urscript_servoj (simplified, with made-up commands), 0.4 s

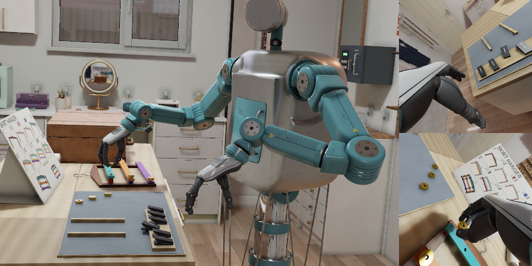R joints 3 50 -1 108 40 -63 10, 450 -417 91, 3 -9 -100, 100 9 2, 17, tips 14 31 124, 24 62 125, 6 64 125. L joints 3 57 -17 135 28 -76 46, 380 291 125, 0 0 -100, -100 0 0, 96, tips 15 12 123, 21 -106 124, 4 -106 125. Torso joints 410. Base. Camera 983 1526 530, -41 -90 -15, -91 41 5
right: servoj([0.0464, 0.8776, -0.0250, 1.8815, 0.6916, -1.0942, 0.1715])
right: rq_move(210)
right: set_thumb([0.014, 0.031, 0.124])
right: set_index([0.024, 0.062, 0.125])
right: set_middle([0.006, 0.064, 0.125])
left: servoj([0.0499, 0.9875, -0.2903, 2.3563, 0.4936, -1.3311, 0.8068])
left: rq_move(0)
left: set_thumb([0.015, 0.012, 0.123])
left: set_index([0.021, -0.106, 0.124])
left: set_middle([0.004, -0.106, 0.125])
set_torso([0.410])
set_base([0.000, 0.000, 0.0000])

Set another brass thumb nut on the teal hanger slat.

right: servoj([0.0446, 0.8697, -0.0314, 1.8690, 0.6847, -1.0806, 0.1664])
right: rq_move(250)
right: set_thumb([0.014, 0.039, 0.122])
right: set_index([0.023, 0.059, 0.124])
right: set_middle([0.006, 0.059, 0.123])
set_base([0.000, 0.000, 0.0001])
